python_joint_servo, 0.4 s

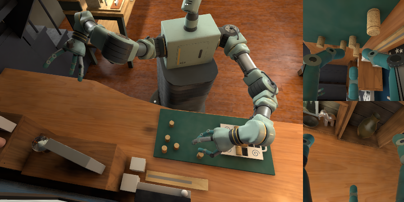R joints 134 18 55 128 50 136 104, 202 -617 267, 69 -53 -49, -61 -79 -2, 142, tips 0 -82 147, 71 41 147, -71 41 147. L joints 89 7 -62 56 -104 104 41, 575 -95 109, -17 -68 -72, 89 21 -41, 36, tips 0 26 147, 22 -13 146, -23 -13 146. Torso joints 235. Base. Camera 754 -289 849, -50 3 -87, 16 99 -5
right.servo_j([2.332, 0.320, 0.960, 2.242, 0.873, 2.372, 1.823])
right.gripper.move(0.142)
right.move_thumb(0.000, -0.082, 0.147)
right.move_index(0.071, 0.041, 0.147)
right.move_middle(-0.071, 0.041, 0.147)
left.servo_j([1.546, 0.117, -1.081, 0.975, -1.809, 1.810, 0.711])
left.gripper.move(0.036)
left.move_thumb(0.000, 0.026, 0.147)
left.move_index(0.022, -0.013, 0.146)
left.move_middle(-0.023, -0.013, 0.146)
torso.move(0.235)
base.move(0.000, 0.000, 0.000)

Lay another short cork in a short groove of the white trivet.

right.servo_j([2.332, 0.319, 0.959, 2.243, 0.872, 2.372, 1.822])
left.servo_j([1.498, 0.017, -1.036, 0.981, -1.883, 1.746, 1.618])
left.gripper.move(0.037)
left.move_thumb(0.000, 0.027, 0.147)
left.move_index(0.023, -0.014, 0.146)
